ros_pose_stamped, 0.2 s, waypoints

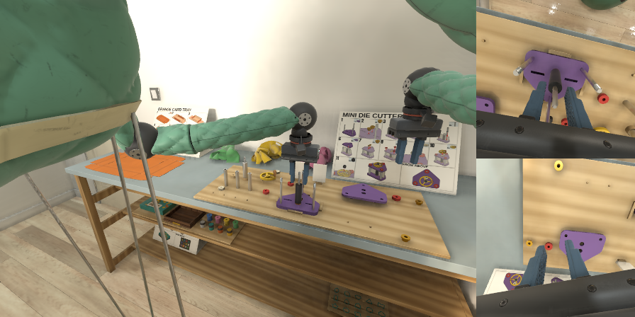R 687 -567 191, 0 0 -100, -31 95 0, 30. L 617 -273 112, -1 0 -100, 4 100 0, 30. Base. Camera -77 -389 458, 84 41 -36, 42 -91 -5
right_pose: {position: {x: 0.6874, y: -0.5670, z: 0.1913}, orientation: {x: 0.156, y: -0.988, z: -0.001, w: 0.001}}
right_gripper: {position: 0.0295}
left_pose: {position: {x: 0.6169, y: -0.2727, z: 0.1124}, orientation: {x: -0.020, y: -1.000, z: 0.002, w: 0.007}}
left_gripper: {position: 0.0301}
base: {forward: 0.0000, left: 0.0000, turn_left: 0.000}

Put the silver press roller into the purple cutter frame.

right_pose: {position: {x: 0.6872, y: -0.5670, z: 0.1909}, orientation: {x: 0.156, y: -0.988, z: -0.001, w: 0.001}}
left_pose: {position: {x: 0.6179, y: -0.2701, z: 0.1497}, orientation: {x: -0.020, y: -1.000, z: 0.002, w: 0.007}}
base: {forward: 0.0000, left: 0.0001, turn_left: 0.000}
